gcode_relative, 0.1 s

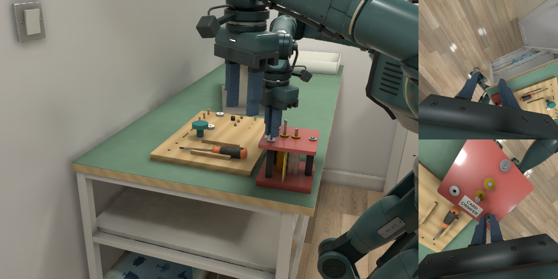R 379 42 943, -1 0 -100, -75 67 0, 10. L 423 345 1105, 0 -1 -100, 69 -73 0, 46. Base. Camera 351 989 1310, 18 -90 -39, -98 -20 1

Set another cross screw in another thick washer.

T1 G91 G1 X-0.1 Y0.0 Z-1.7 A0.0 B0.0 C0.0 S0.5
